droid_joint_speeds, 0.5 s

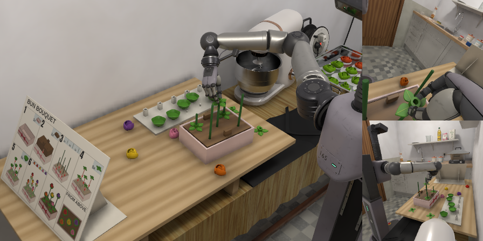R joints 73 121 101 93 -39 -90 -63, 223 -451 309, -24 28 -93, 75 67 1, 6, tips 13 25 105, 13 50 106, 6 37 56, -8 34 51. Torso joints 700. Base. Camera 908 656 1167, -35 -72 -59, -90 43 2

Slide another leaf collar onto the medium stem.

[0.02, -0.03, -0.24, 0.01, -0.02, 0.17, -0.14, 1.00, 0.000, 0.000, 0.000, 0.000, 0.000, 0.000, 0.000, 0.000, 0.000, 0.000, 0.000, 0.000, 0.000, 0.000, 0.000, 0.000]
